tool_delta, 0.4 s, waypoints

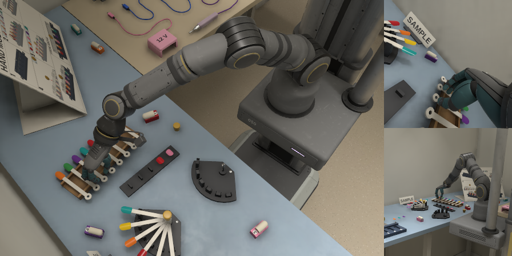R -232 867 404, -3 100 -4, -68 -5 -73, 19, tips 13 24 104, 17 55 105, 3 55 105. Base. Camera 1717, 1 84 54, 100 -1 0

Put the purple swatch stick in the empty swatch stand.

R504495525500500500499t500500500i500499500m500500500 B500500500
